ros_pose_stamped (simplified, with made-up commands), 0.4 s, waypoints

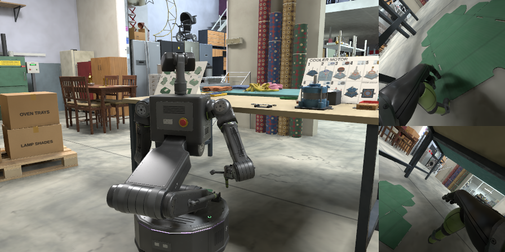R 337 -174 306, 53 14 -84, 81 20 55, 96, tips 15 -12 123, 21 106 124, 4 106 125, -13 107 122, -28 105 102. L 314 274 7, 1 0 -100, -100 -3 -1, 38, tips 15 -11 115, 15 -84 117, 6 -44 65, -9 -40 58, -21 -40 53. Base. Camera -1386 -593 968, 92 36 -18, 36 -93 -1
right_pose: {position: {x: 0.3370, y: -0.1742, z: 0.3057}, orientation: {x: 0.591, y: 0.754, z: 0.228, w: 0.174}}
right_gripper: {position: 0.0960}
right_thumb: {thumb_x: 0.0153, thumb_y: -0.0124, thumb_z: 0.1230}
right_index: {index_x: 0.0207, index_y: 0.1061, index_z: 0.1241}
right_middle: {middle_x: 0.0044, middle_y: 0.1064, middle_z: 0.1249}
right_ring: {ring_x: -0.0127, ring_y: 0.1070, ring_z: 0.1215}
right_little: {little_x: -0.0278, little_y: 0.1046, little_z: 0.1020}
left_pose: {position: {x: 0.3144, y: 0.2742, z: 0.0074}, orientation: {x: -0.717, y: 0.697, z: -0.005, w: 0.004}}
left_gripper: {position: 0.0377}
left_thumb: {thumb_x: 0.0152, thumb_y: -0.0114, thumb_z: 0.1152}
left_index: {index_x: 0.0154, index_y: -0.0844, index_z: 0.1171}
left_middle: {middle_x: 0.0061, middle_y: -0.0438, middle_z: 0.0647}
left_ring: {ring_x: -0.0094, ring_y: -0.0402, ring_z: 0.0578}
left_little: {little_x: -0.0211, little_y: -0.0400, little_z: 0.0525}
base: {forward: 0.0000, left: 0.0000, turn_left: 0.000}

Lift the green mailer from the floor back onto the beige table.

right_pose: {position: {x: 0.3373, y: -0.1739, z: 0.3057}, orientation: {x: 0.591, y: 0.754, z: 0.227, w: 0.174}}
right_thumb: {thumb_x: 0.0151, thumb_y: -0.0124, thumb_z: 0.1231}
right_index: {index_x: 0.0206, index_y: 0.1061, index_z: 0.1242}
right_middle: {middle_x: 0.0043, middle_y: 0.1062, middle_z: 0.1249}
right_ring: {ring_x: -0.0127, ring_y: 0.1068, ring_z: 0.1215}
right_little: {little_x: -0.0278, little_y: 0.1048, little_z: 0.1023}
left_pose: {position: {x: 0.3142, y: 0.2734, z: 0.0101}, orientation: {x: -0.718, y: 0.696, z: 0.000, w: 0.000}}
left_gripper: {position: 0.0222}
left_thumb: {thumb_x: 0.0172, thumb_y: -0.0380, thumb_z: 0.1069}
left_index: {index_x: 0.0183, index_y: -0.0557, index_z: 0.1091}
left_middle: {middle_x: 0.0061, middle_y: -0.0448, middle_z: 0.0623}
left_ring: {ring_x: -0.0104, ring_y: -0.0414, ring_z: 0.0566}
left_little: {little_x: -0.0210, little_y: -0.0408, little_z: 0.0516}
